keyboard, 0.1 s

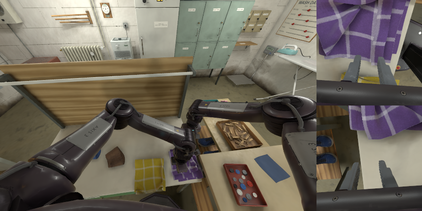R 204 664 370, 0 100 -1, -99 0 -13, 36. L 111 686 191, 0 100 0, 15 0 -99, 31. Base. Head 9 45. Camera 1551, 0 71 71, 100 0 0

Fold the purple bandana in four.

L> a1 f2 w5 e3
